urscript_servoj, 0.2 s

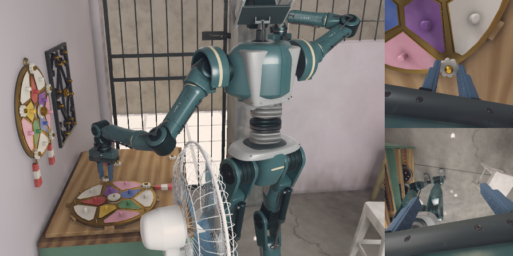R joints -3 112 32 128 -54 97 -132, 285 -304 455, 0 0 -100, 0 -100 0, 110. L joints -26 43 36 90 -131 89 110, 231 592 59, 0 0 -100, 69 72 0, 30. Torso joints 492. Base. Camera -1118 867 753, 84 -42 -34, -45 -89 -1
servoj([-0.0441, 1.9630, 0.5651, 2.2364, -0.9431, 1.6945, -2.3112]) # right
rq_move(0) # right
servoj([-0.4569, 0.7423, 0.6293, 1.5625, -2.2909, 1.5615, 1.9234]) # left
rq_move(185) # left
set_torso([0.492])
set_base([0.000, 0.000, 0.0000])

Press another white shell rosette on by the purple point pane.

servoj([-0.4580, 0.7416, 0.6286, 1.5641, -2.2905, 1.5611, 1.9209]) # left
rq_move(255) # left
set_base([0.000, 0.000, 0.0001])
